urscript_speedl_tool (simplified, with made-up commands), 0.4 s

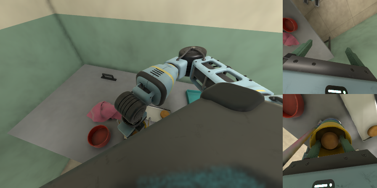R -31 445 140, 0 100 0, 65 0 76, 63. L -504 228 -63, 0 100 0, -88 0 -48, 110. Base. Head -29 52. Camera 573, 0 78 62, 100 0 0

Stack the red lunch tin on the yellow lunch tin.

right: speedl(in_tool([0.000, 0.000, -0.040, 0.00, 0.00, 0.00]), a=5)
right: rq_move(109)
left: speedl(in_tool([0.000, 0.000, 0.000, 0.00, 0.00, 0.00]), a=5)
left: rq_move(0)
set_base([0.000, 0.000, 0.000])
set_head([0.00, 0.00])
